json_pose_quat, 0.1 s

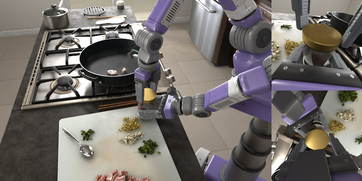R 329 -424 124, 0 0 -100, 100 -6 0, 75. L 331 -431 53, 27 -92 -29, -96 -29 0, 75. Camera 894 -72 691, -62 -45 -64, -58 82 -1
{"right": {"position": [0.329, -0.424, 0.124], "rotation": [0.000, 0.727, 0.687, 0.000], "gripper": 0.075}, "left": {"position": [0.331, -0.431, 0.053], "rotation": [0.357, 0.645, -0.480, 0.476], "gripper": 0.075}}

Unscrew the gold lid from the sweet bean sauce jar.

{"right": {"position": [0.336, -0.430, 0.136], "rotation": [0.000, 0.821, 0.572, 0.000], "gripper": 0.066}, "left": {"rotation": [0.357, 0.644, -0.481, 0.476], "gripper": 0.065}}
